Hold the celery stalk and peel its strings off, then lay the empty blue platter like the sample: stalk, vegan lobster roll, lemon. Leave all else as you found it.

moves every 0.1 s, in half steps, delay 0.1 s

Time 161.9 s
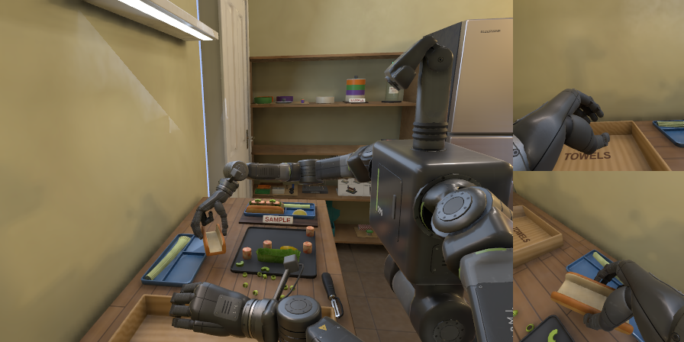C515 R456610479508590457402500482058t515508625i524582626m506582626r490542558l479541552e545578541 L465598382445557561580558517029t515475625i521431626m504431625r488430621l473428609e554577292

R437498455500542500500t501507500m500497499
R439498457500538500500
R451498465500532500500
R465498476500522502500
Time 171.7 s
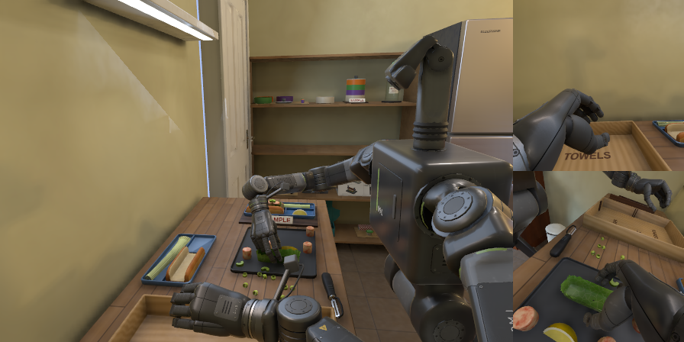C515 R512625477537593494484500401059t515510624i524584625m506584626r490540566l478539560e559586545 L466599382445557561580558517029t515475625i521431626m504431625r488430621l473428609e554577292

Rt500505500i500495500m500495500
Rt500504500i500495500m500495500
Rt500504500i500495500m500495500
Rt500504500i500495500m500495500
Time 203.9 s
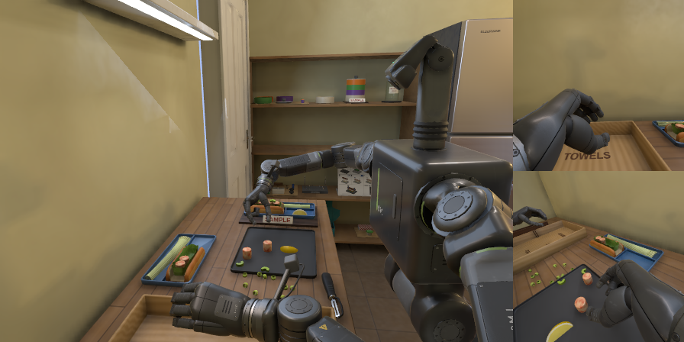C515 R499611508527571435408500461023t515520624i515573625m507543574r491540566l478539559e583565557 L466598382445557561580558517029t515475625i521431626m504431625r488430621l473428609e554577292

hold
hold
R500500498
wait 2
R504504489t500496500i500504500
R508512478
R516526458500498500500
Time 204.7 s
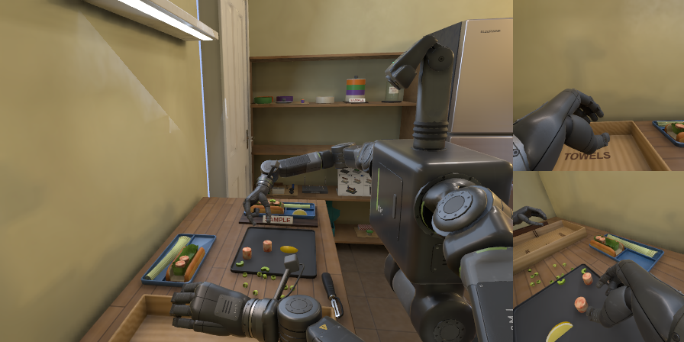C515 R499612506527571435408500461026t515518624i515575626m507543574r491540566l478539559e583565557 L466598382445557561580558517029t515475625i521431626m504431625r488430621l473428609e554577292

R522536445
R521544449
R516546464
R508542480
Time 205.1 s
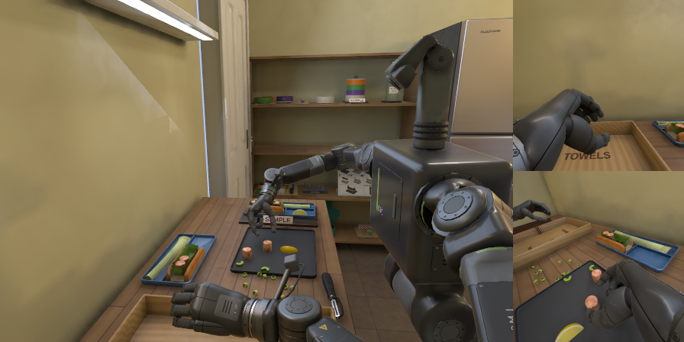C515 R503619497528571435408500461029t515516624i515577625m507543574r491540566l478539559e584568557 L466598382445557561580558517029t515475625i521431626m504431625r488430621l473428609e554577292

R502532491
R500518498
hold
hold
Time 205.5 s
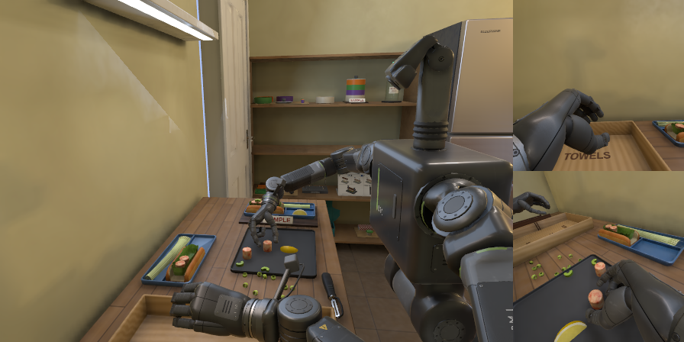C515 R504625496528571435408500461029t515516624i515577625m507543574r491540566l478539559e583570556 L466598382445557561580558517029t515475625i521431626m504431625r488430621l473428609e554577292

hold
hold
hold
R498496500
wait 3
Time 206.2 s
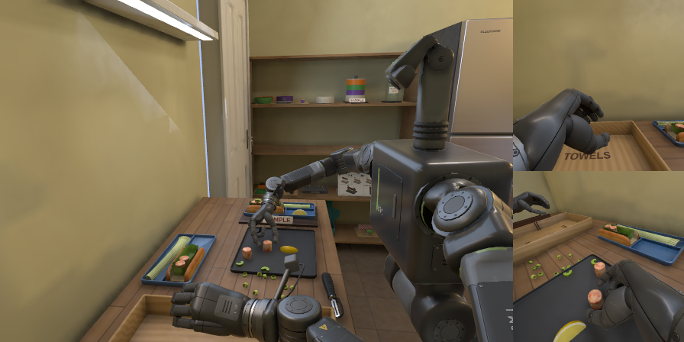C515 R503625496528571435408500461029t515516624i515577625m507543574r491540566l478539559e583570556 L466598382445557561580558517029t515475625i521431626m504431625r488430621l473428609e554577292

Rt501504500i500497500
Rt501507500i500495500
Rt500506500i500495500
Rt500505500i500495500
Rt500504500i500495500
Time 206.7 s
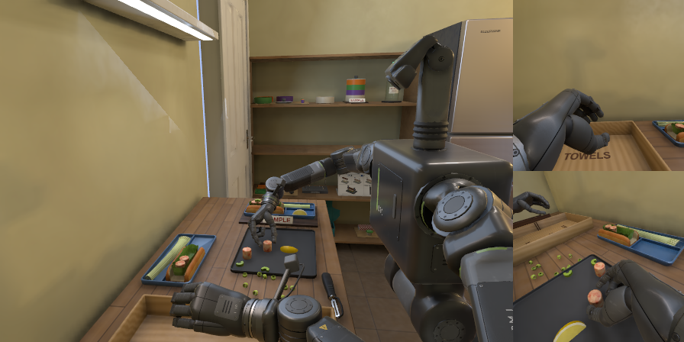C515 R503625496528571435408500461020t515523624i515572626m507543574r491540566l478539559e583570556 L466598382445557561580558517029t515475625i521431626m504431625r488430621l473428609e554577292

Rt500504500i500495500
Rt500504500i500495500
Rt500505500i500495500
Rt500501499i500498499
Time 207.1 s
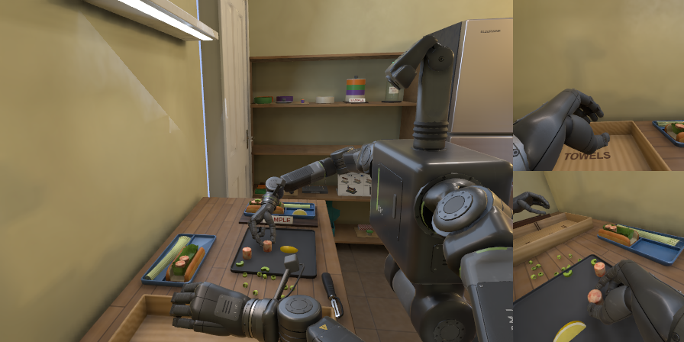C515 R503625496528571435408500461013t515527625i515567626m507543574r491540566l478539559e583570556 L466598382445557561580558517029t515475625i521431626m504431625r488430621l473428609e554577292

Rt500505498i501494498m500500499r500501499l501500499
R500498500t500506498m500500497r500500497l501500497
R500488500
R500474498i500495499m500500497r499500497l500500497
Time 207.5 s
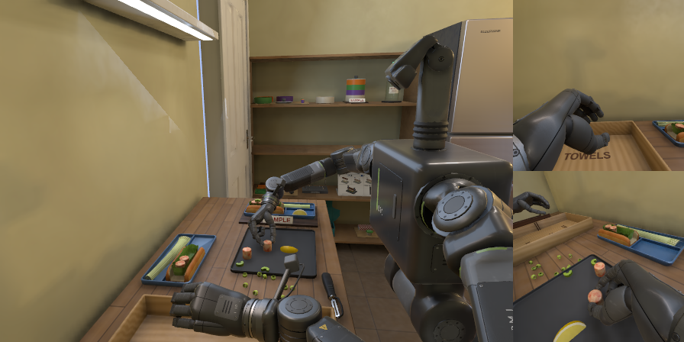C515 R504625496528571435408500461012t515527624i516566625m507543572r491540564l479539557e583570556 L466598382445557561580558517029t515475625i521431626m504431625r488430621l473428609e554577292

R495458495m500500497r499500497
R484446493500504500500m500500497l500501498
R463440487500510500500m500500497r500501498
R441440477500516500500
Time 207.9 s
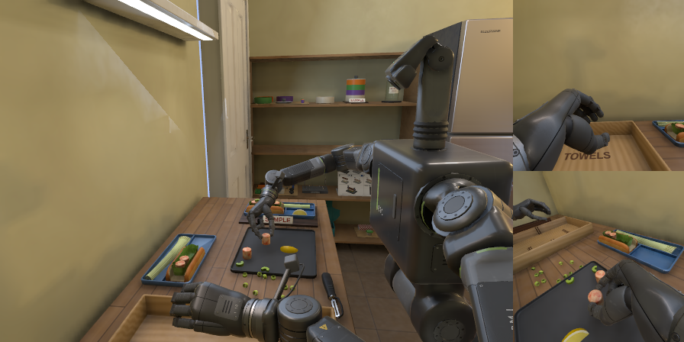C515 R501616495527571435407500462012t515527624i515566625m507543568r490540561l479540555e584568557 L466598382445557561580558517029t515475625i521431626m504431625r488430621l473428609e554577292

R421450468500520500500e453530489
R408462465500524500500
R399478462500526502500m500501499r500501499l500500499
R399492460500526500500
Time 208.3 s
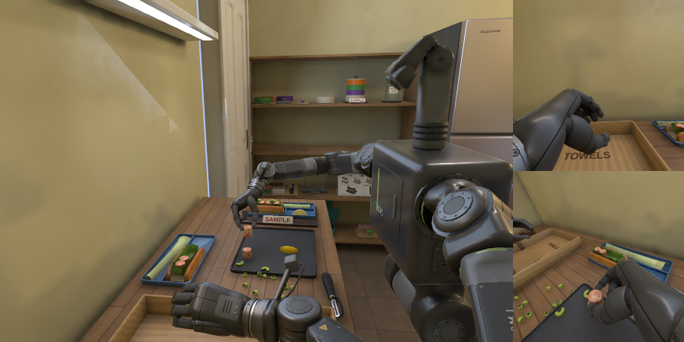C515 R485608489517571432403500476012t515527624i515566625m507543567r490541560l479540554e575572555 L466599382445557561580558517029t515475625i521431626m504431625r488430621l473428609e554577292

R399498460500528500500
R399498460500528500500
R399498460500528502500
R399500460500528502500
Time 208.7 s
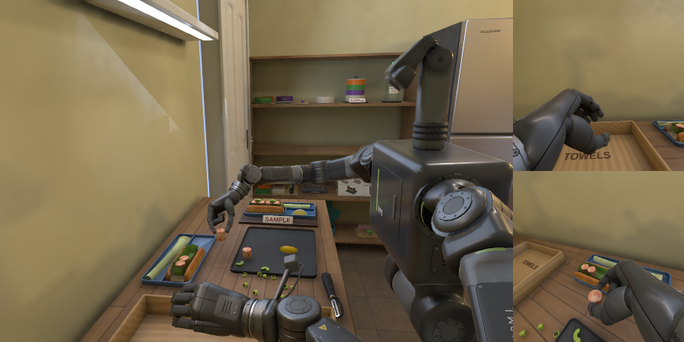C515 R464607482505571429400500493012t515527624i515566625m507544566r490542559l478540553e560581548 L466599382445557561580558517029t515475625i521431626m504431625r488430621l473428609e554577292

R408500465500526502500
R419500469500522500500
R441500479502518500500
R463500487502512500500
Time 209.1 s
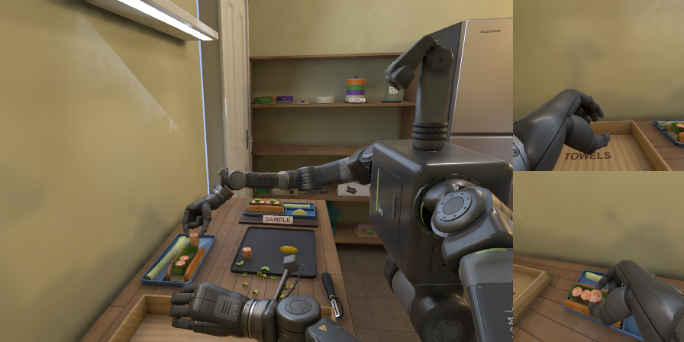C515 R444607474493571430401500510012t515527624i515566625m507544566r490542559l478540553e544585537 L465599382445557561580558517029t515475625i521431626m504431625r488430621l473428609e554577292

R485498495
R496498499
hold
hold
hold
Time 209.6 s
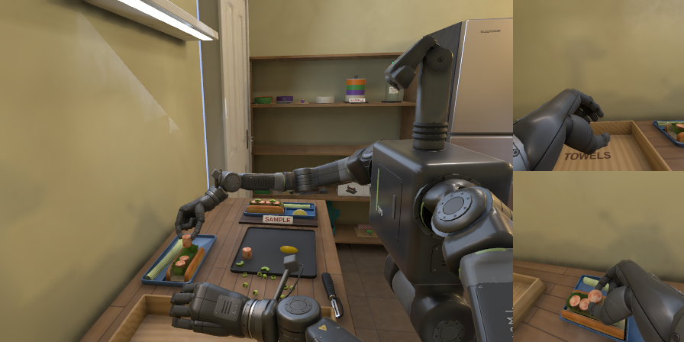C515 R442607474491571430401500513012t515527624i515566625m507544566r490542559l478540553e542585536 L465599382445557561580558517029t515475625i521431626m504431625r488430621l473428609e554577292

hold
R504498501
hold
hold
R502498500
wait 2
R502506500
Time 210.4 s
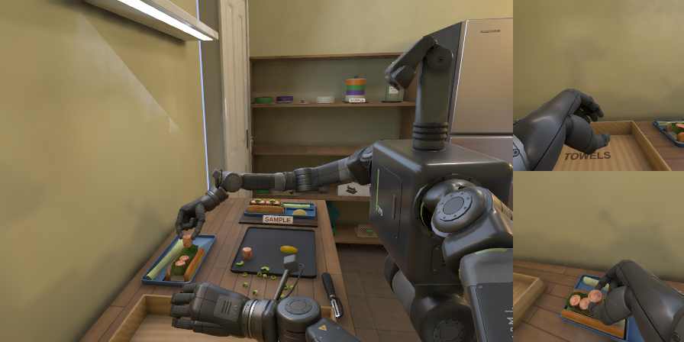C515 R442607474491571430401500513012t515527624i515566625m507544566r490542559l478540553e542585536 L465599382445557561580558517029t515475625i521431626m504431625r488430621l473428609e554577292

R500516502e502500502
R500530502500502500500
R500536502
R500540500
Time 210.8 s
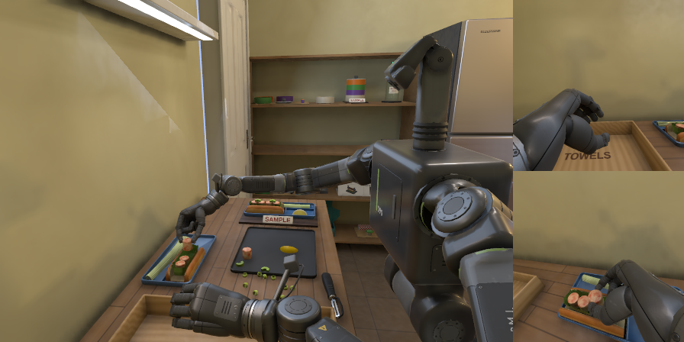C515 R442611474491571430401500514012t515527624i515566625m507544566r490542559l478540553e543585536 L465599382445557561580558517029t515475625i521431626m504431625r488430621l473428609e554577292

R500536500
R501524494
R500510490
R500502492
